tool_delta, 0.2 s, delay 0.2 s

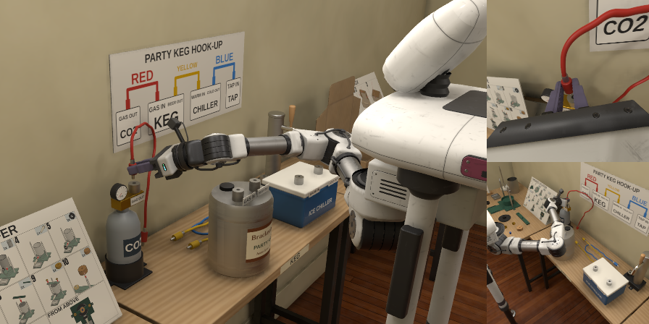R -248 534 1298, -91 35 22, 24 0 97, 18. Base. Camera 828, 2 36 93, 100 -4 0

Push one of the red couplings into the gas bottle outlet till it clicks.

R495502499500492500482
